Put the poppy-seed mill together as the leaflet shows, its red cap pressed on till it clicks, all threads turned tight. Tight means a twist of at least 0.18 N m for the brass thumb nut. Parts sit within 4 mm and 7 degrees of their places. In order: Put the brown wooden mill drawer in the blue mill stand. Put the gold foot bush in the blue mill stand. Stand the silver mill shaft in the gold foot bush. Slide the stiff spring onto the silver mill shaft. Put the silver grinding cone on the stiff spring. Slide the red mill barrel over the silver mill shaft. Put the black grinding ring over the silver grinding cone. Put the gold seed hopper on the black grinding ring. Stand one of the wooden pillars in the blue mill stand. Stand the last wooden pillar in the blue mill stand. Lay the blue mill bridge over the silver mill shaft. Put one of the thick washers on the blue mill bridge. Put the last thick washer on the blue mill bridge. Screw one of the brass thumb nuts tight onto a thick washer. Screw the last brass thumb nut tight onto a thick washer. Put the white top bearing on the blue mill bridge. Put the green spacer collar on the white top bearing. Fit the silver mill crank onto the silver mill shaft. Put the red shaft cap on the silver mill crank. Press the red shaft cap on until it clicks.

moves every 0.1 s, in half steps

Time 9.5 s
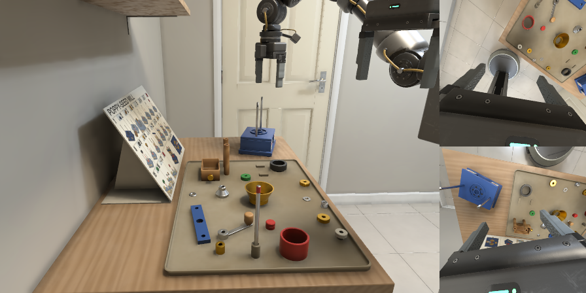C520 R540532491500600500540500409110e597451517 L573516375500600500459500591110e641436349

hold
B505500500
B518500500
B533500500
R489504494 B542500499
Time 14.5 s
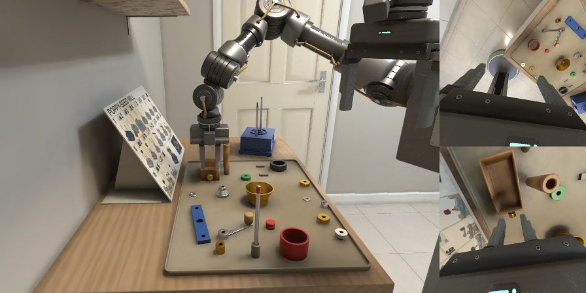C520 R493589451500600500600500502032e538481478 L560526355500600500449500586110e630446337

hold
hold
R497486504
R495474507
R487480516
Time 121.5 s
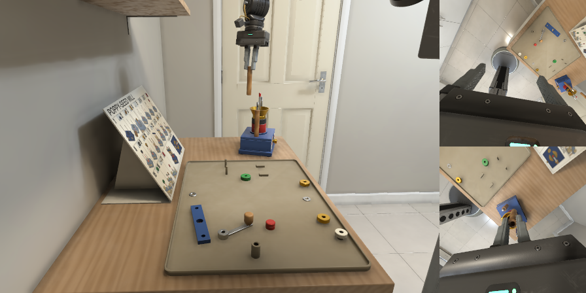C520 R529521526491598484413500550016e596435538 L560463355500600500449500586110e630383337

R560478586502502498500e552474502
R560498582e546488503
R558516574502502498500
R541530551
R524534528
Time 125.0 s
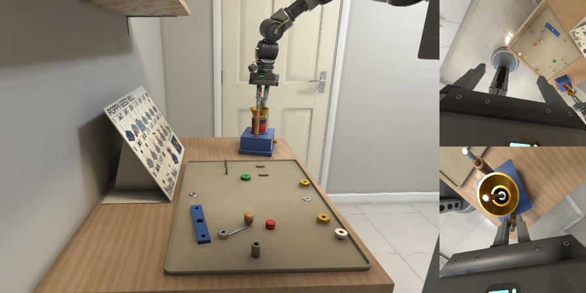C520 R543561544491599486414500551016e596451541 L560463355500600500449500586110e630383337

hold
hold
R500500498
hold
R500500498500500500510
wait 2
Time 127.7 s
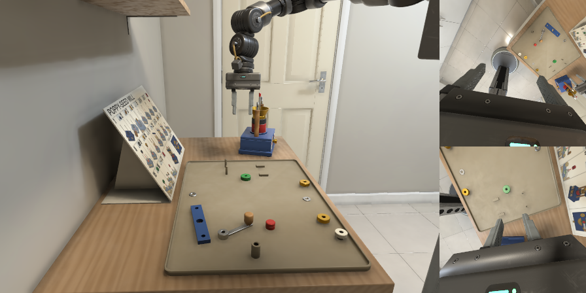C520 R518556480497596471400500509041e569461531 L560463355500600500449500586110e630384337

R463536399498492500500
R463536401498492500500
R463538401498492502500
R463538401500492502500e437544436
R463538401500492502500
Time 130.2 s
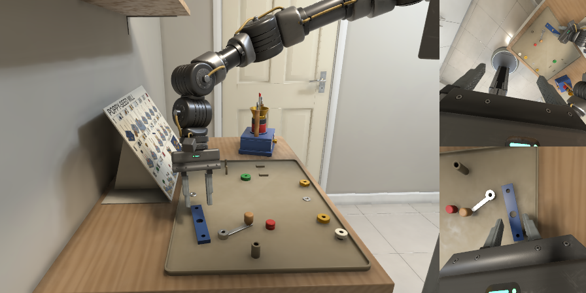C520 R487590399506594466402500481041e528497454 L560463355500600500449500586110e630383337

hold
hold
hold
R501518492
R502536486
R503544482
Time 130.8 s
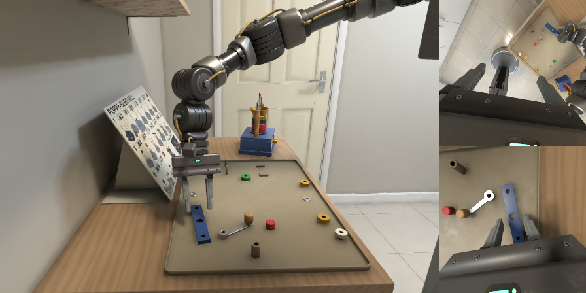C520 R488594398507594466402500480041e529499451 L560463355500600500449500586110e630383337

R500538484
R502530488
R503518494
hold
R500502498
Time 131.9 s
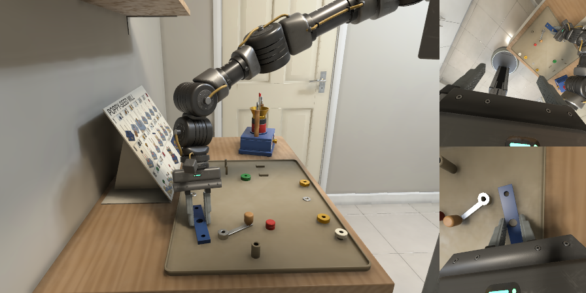C520 R488600396507594466402500481028e531503444 L560463355500600500449500586110e630383337

R503482509500502500500
R507464521500504500500
R511448548500508500500
R521442574500508500500
R526440593498508500500
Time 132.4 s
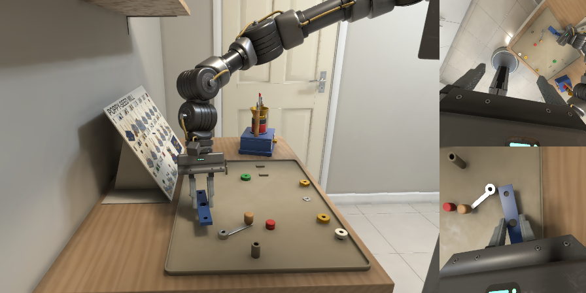C520 R490592405505594467401500485028e530498463 L560463355500600500449500586110e630383337

R528442597498508500500
R528446597498506498500
R528448595500506498500
R528448595500506498500
R530448598500506500500
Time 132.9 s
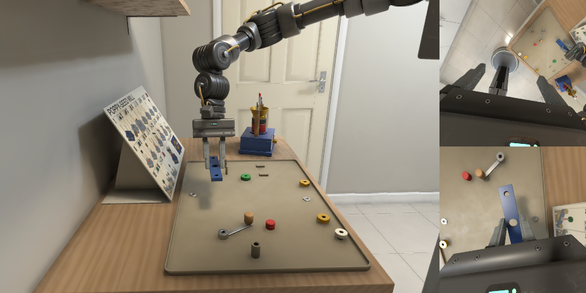C520 R497577430503594466400500492028e536488493 L560463355500600500449500586110e630383337

R529450600498506500500
R529450600
R530450598500504498500
R530450598500506498500
R528450597500506500500
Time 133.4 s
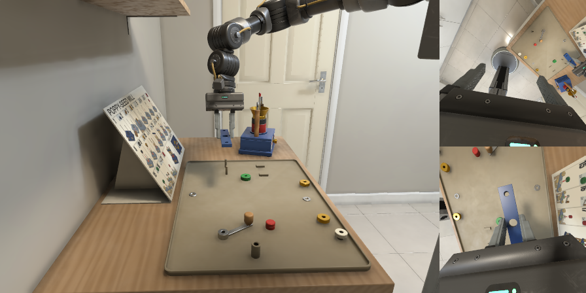C520 R505565456501594465400500496028e549476515 L560463355500600500449500586110e630383337

R530450598500506500500
R534450598500506500500
R536452599500506500500
R536454599500508500500
R536454597500508500500
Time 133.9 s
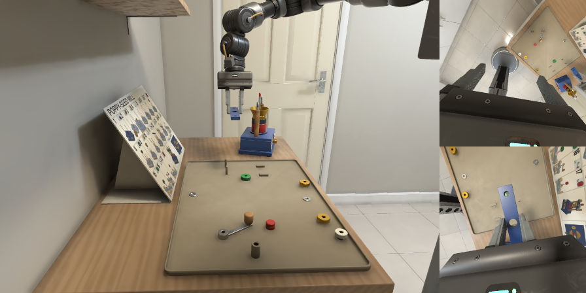C520 R513552482499594465400500502028e566462530 L560463355500600500449500586110e630383337

R538454595500508500500
R540456595500508500500
R544458596500510498500e567458526
R548460594500512498500e571464525
R555464591502512500500
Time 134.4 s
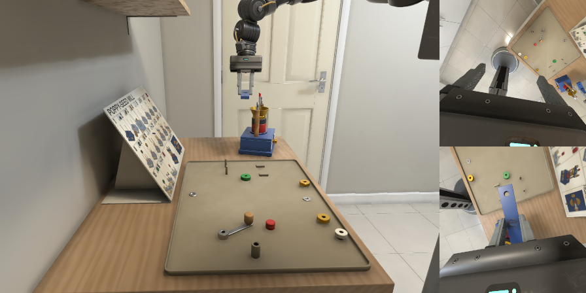C520 R524541507496594465401500511028e584451538 L560463355500600500449500586110e630384337

R561472590502514500500
R560482584502516500500
R555492575500516500500
R539510552500514498500
R520522529502512498500
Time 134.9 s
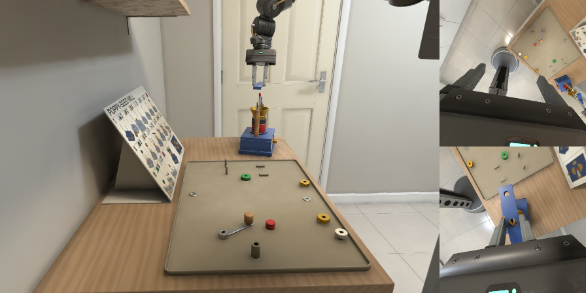C520 R538538528492594466403500524028e600443541 L561463355500600500449500586110e630384337

R506518511
hold
hold
hold
hold
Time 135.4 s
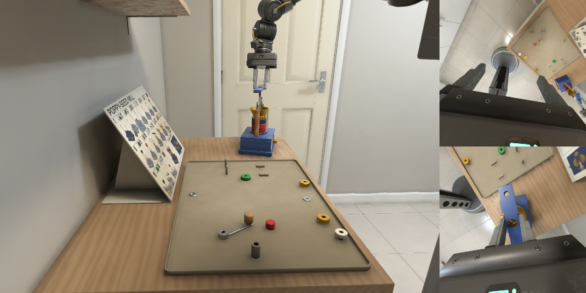C520 R539541529491594468404500527028e600444541 L560463355500600500449500586110e630384337

hold
R500496500
R500496500
R502496500
hold
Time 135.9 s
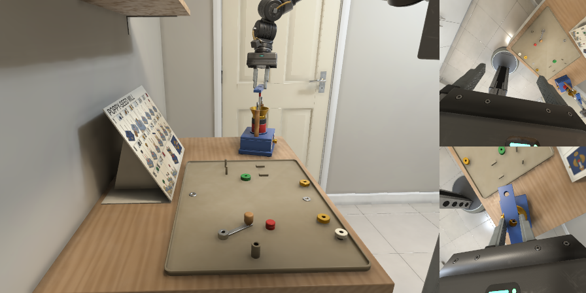C520 R539541530491594468404500527028e600443541 L560463355500600500449500586110e630384337

hold
hold
R500504500
R500512500e498510502
R500518500e501516504
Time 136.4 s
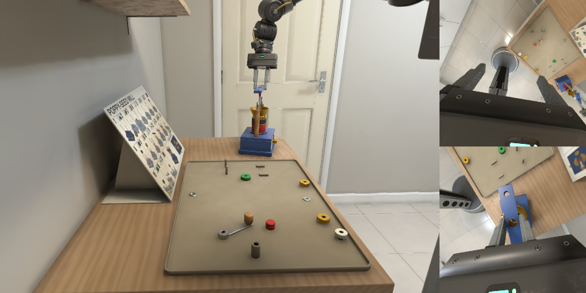C520 R539542530491594468404500527028e600444541 L560463355500600500449500586110e630384337

R502520500e496512501
R502524500e494512501
R502526498
R500522498
R500516498
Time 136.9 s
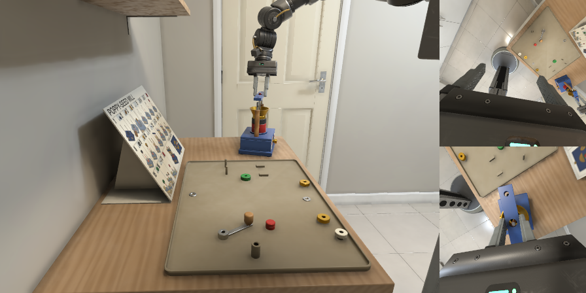C520 R539549530491594468404500527028e598448541 L560463355500600500449500586110e630384337

R500510498
R502508498
R502504500
hold
hold
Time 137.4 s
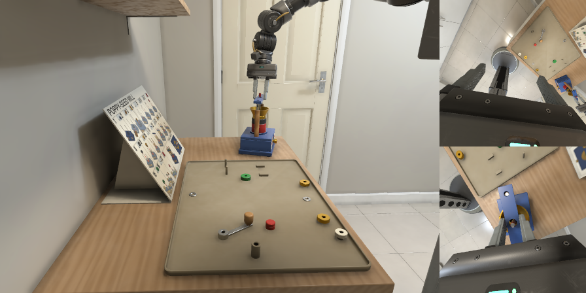C520 R539551530491594468404500527028e598449541 L560463355500600500449500586110e630384337

hold
R500512498
R500526498
R500528498
R502518500
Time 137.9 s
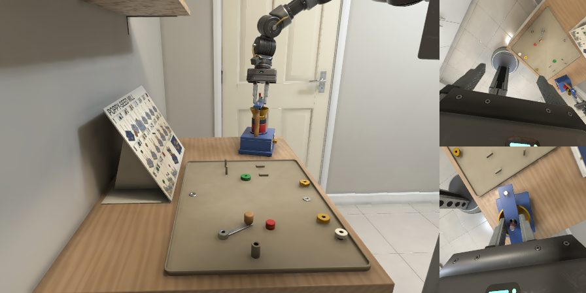C520 R539556529491594468404500527028e596451541 L560463355500600500449500586110e630384337

R502510500
R502506500
hold
hold
hold
R500500498500500500510
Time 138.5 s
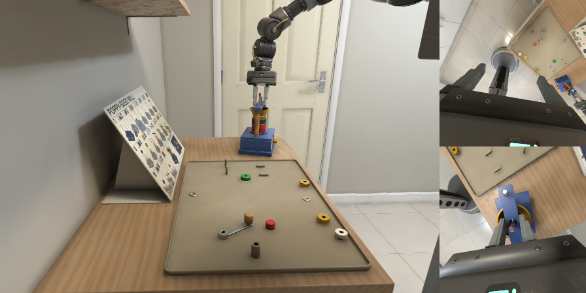C520 R539557530491594468404500527028e595452541 L560463355500600500449500586110e630384337

R500500498500500500508
hold
R502498500
R503486505
R504466511
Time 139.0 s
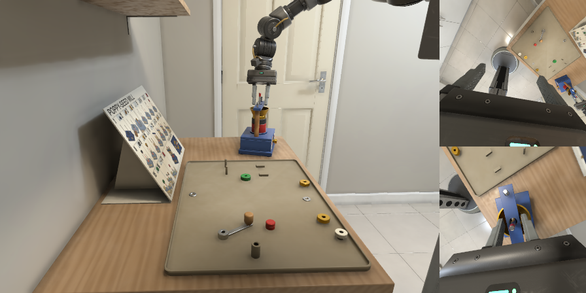C520 R540556530491594468404500527036e595451541 L560463355500600500449500586110e630384337

R504456511502504500500
R502458500504508499500
R498468475507512497500e518494503
R489480442511516496500
R483490414511518496500
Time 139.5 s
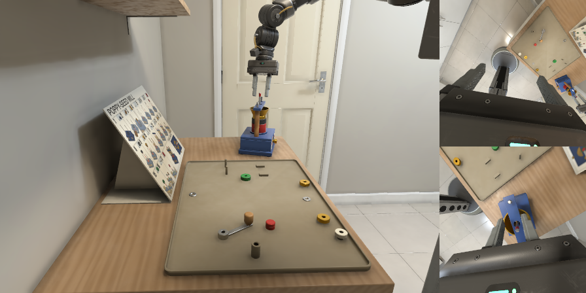C520 R539547523490596475407500537036e600448541 L561463355500600500449500586110e630383337

R483498398511518496500
R488508393511516496500
R499518391509514495500
R508528394507512495500
R514534395507512497500
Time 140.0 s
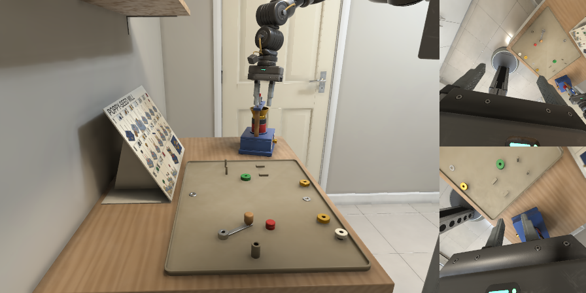C520 R538552495491598484413500549036e588452539 L560463355500600500449500586110e630383337

R520540398507510497500
R523544400505510497500
R528546399505508497500
R529548401505508497500
R531550404505508497500
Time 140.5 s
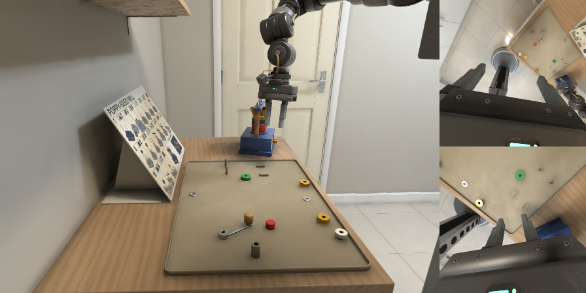C520 R544564469493599490417500556036e567464530 L560463355500600500449500586110e630383337

R533552406505508497500
R534552408505508497500e411570418
R534552408505508497500
R533550406505508497500
R535552406505508495500
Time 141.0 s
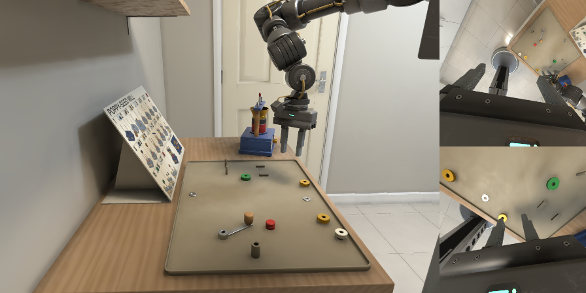C520 R553578445495600494421500562036e544483507 L560463355500600500449500586110e630384337

R534554408505510495500
R534552412505510495500
R530546424507510495500
R523536445507510495500e479534412
R513522468505508497500e486514445
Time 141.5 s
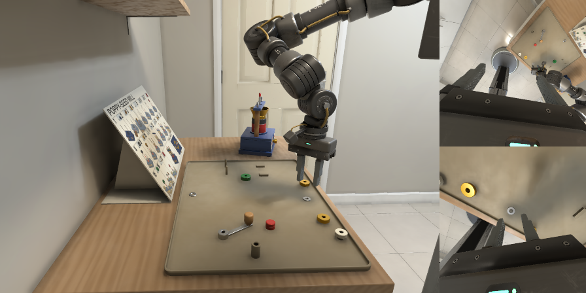C520 R560590426500600500427500568036e534500478 L560463355500600500449500586110e630383337

R504508486e493502477
R502502498e499500496
hold
hold
hold
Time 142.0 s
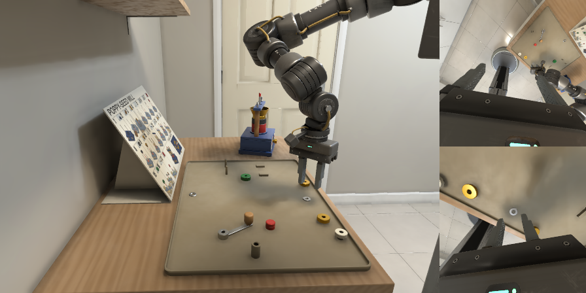C520 R561590425500600500428500569036e533500475 L560463355500600500449500586110e630383337

hold
R498500500
hold
hold
hold
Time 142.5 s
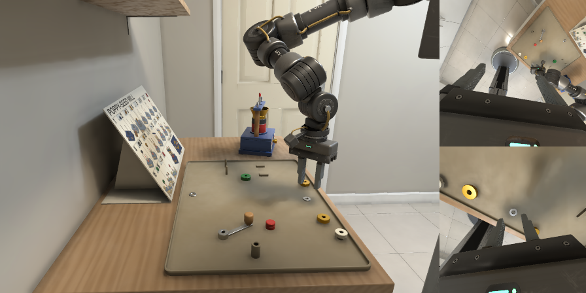C520 R560590425500600500428500569036e533500475 L560463355500600500449500586110e630383337

hold
R500518502
R500538502
R500548502
R500546502
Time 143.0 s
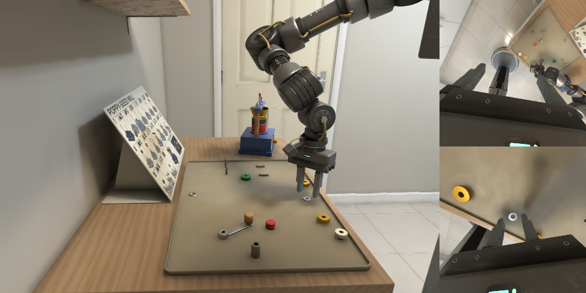C520 R560598425500600501428500569036e535503476 L560463355500600500449500586110e630383337

R500534502
R500518500
R500506498
hold
hold
R500504498500500500474
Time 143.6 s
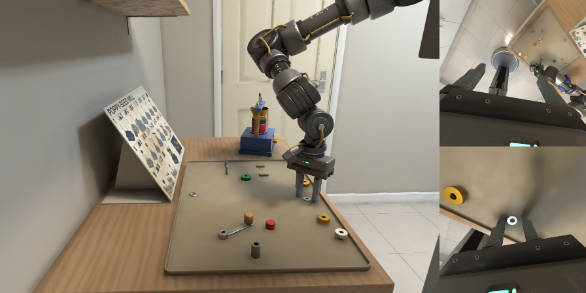C520 R560601426500600500428500569035e537506477 L561463355500600500449500586110e630383337

hold
hold
hold
hold
hold
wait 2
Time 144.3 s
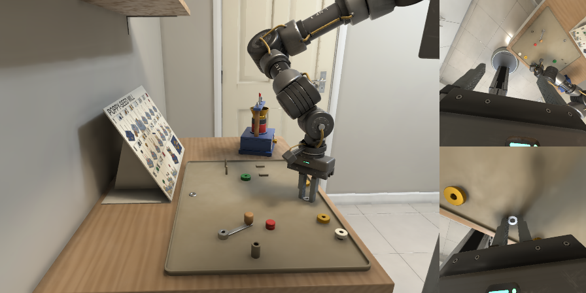C520 R560601425500600500428500569019e537506477 L561463355500600500449500586110e630383337

R499482508
R495462521
R485444546500502500500
R479438570
R475436583
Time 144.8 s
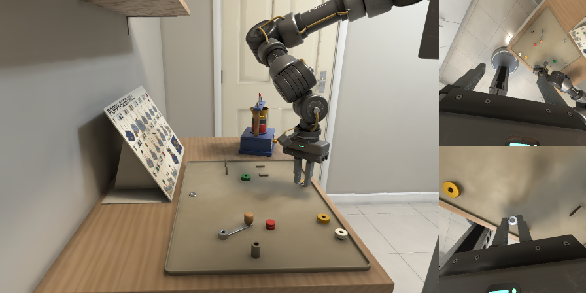C520 R557591434500600500428500570019e537497487 L560463355500600500449500586110e630383337

R474438589
R472440591
R470440590
R470440590
R472442591502502498500
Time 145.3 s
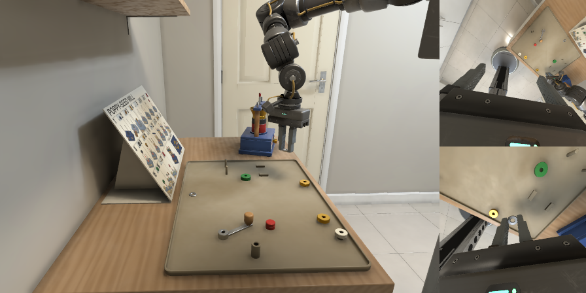C520 R550575458500600500428500570019e548479513 L560463355500600500449500586110e630383337

R474444593
R473444595
R475444595
R475444595
R477446596500502500500e577462550
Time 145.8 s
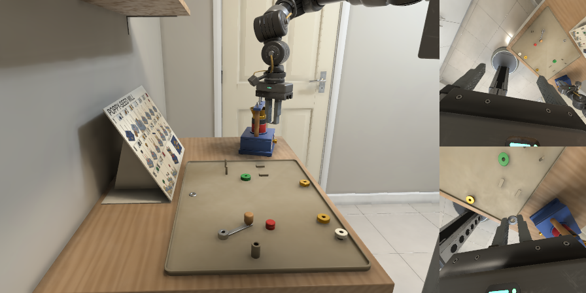C520 R543560483501600501429500570019e567463530 L560463355500600500449500586110e630383337

R481448596
R485452601
R486456603
R489464597500502502500
R493474588
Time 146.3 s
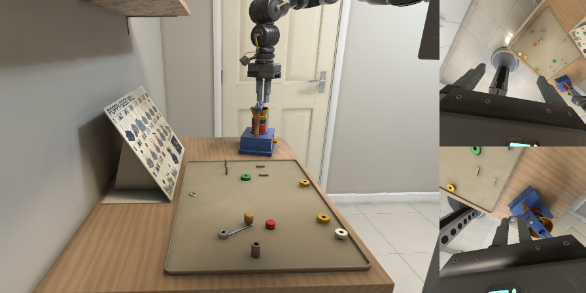C520 R539548509500600500430500571019e585456539 L560463355500600500449500586110e630384337

R496492566
R496508542
R497512520
hold
hold
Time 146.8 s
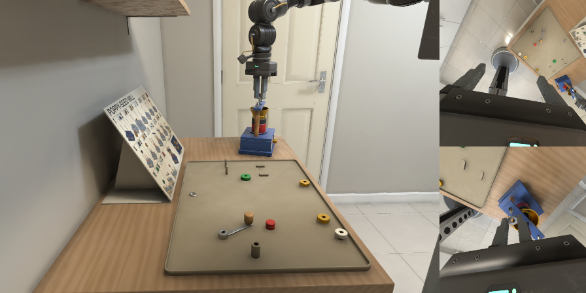C520 R538548519500600500430500571019e589454540 L560463355500600500449500586110e630384337

hold
hold
hold
R497500495
R493502491
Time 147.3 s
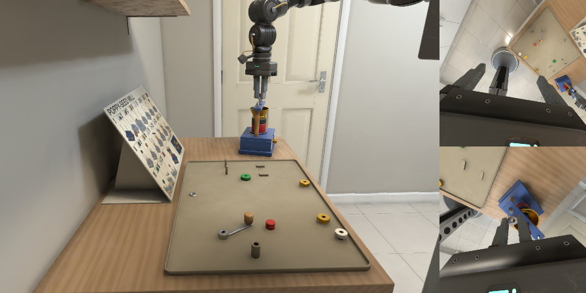C520 R538548519500600500430500571019e589454540 L560463355500600500449500586110e630384337

R491504491
R491504491
R493504493
R497506495
R500508498
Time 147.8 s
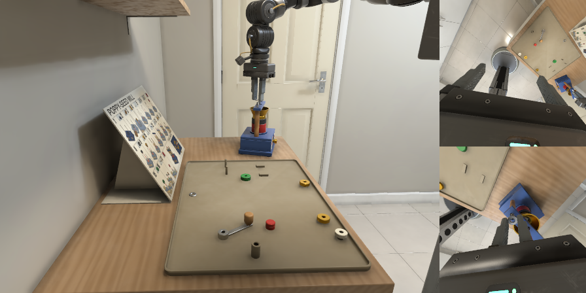C520 R536550517500600500430500571019e586455539 L560463355500600500449500586110e630384337

R500510500
R500510500
R502512500
hold
hold
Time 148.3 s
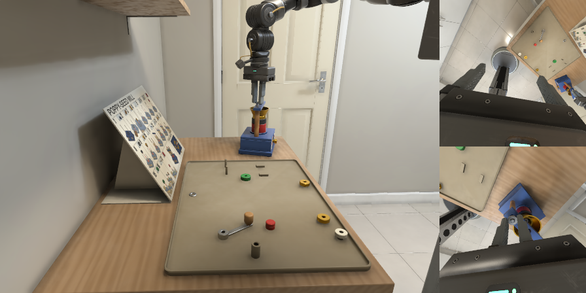C520 R536552517500600500430500571019e585455539 L560463355500600500449500586110e630384337

hold
R500510498
R500520498
R500520500
R500514500
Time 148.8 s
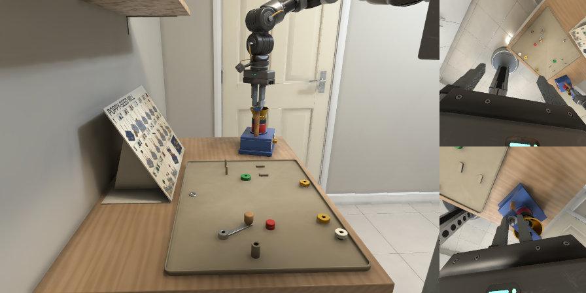C520 R536556517500600500430500571019e584456538 L560463355500600500449500586110e630384337

hold
hold
hold
hold
R500502500500502500510
hold
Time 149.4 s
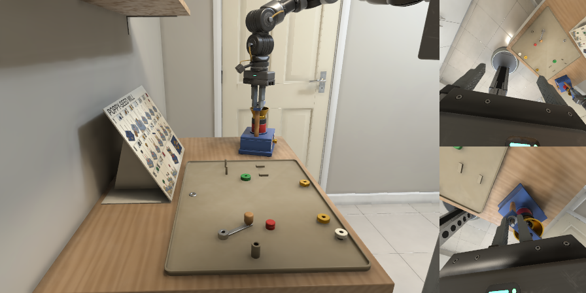C520 R536556517500600500431500572019e584456538 L560463355500600500449500586110e630384337

R500502500500500500500
hold
R500498500
R500478500
R498460498
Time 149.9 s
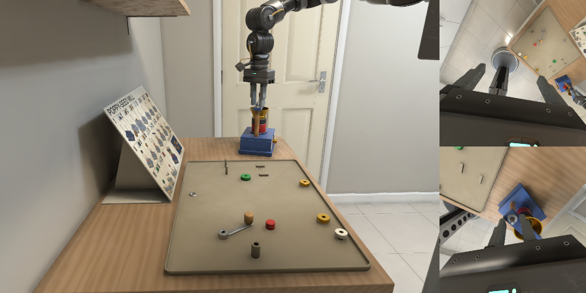C520 R536553517500600500430500572029e585455538 L560463355500600500449500586110e630384337

R492460489500504500500
R486474474500510500500
R469498451500512500500
R456520433500512500503
R447532423500510498500
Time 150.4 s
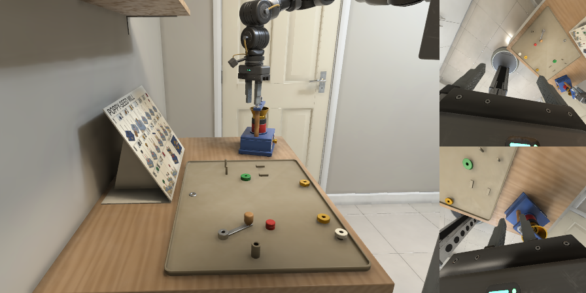C520 R529552506500600500437500577033e578458536 L561463355500600500449500586110e630384337

R444536417500508500500
R443538412500506500500
R446538415500506500500
R446538415500504500500
R446538415500504502500
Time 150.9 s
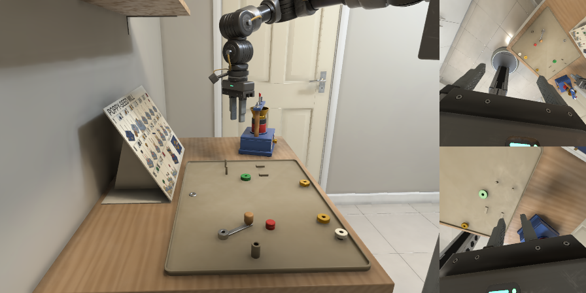C520 R514562483501600500441500581032e557469523 L561463355500600500449500586110e630384337

R444538415500504502503e433536433
R444538415e433530425
R444536415500502500500e439534422
R444538415502504500500e442538414
R446540417
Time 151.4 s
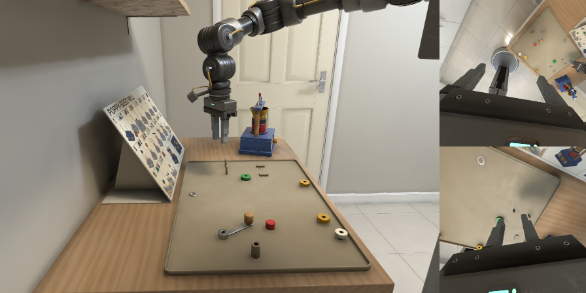C520 R499572461501600500444500583035e540479502 L560463355500600500449500586110e630383337

R444540415500502502500
R446540417500504502500
R446544417
R448546419500504500500
R451548426500504500500
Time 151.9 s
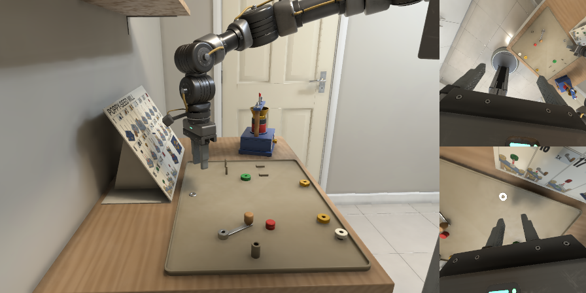C520 R485584440501600500446501584035e529488475 L560463355500600500449500586110e630383337

R462542444500504502500
R477536462500504502500
R490522484
hold
hold
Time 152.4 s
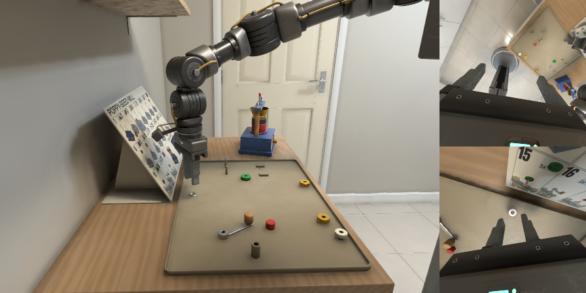C520 R480590433500600500448500586035e527493459 L560463355500600500449500586110e630383337

hold
R502520500
R502538498
R502550498
R500546500
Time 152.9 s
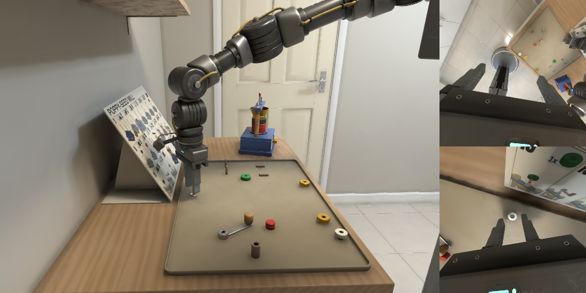C520 R481598433501600500448501586035e528497455 L560463355500600500449500586110e630383337

R502534500
R500518500
R500506500
hold
hold
